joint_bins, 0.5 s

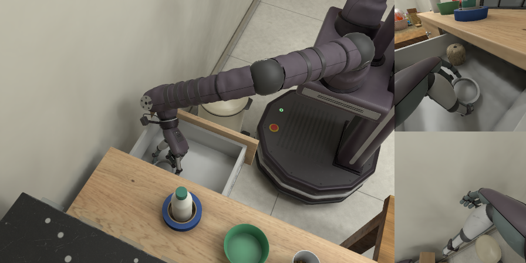R joints -33 -13 -8 127 125 -20 -60, 485 -10 454, 41 77 -49, 81 -56 -19, 114, tips 15 -24 137, 21 109 141, 4 109 141, -13 110 136, -28 111 118. L joints 52 57 30 63 90 -85 -8, 495 673 28, 15 47 -87, 95 -31 0, 49, tips 15 1 140, 16 -87 141, 7 -38 66, -10 -37 58, -23 -35 52. Torso joints 419. Camera 176 1152 1180, 20 -49 -85, -91 -42 2

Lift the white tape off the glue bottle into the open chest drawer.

128 128 128 128 128 128 128 255 128 128 128 128 128 128 128 128 128 128 128 128 128 128 128 128 131 127 126 127 129 129 75 128 128 128 128 128 128 128 128 128 128 128 128 128 128 128 128
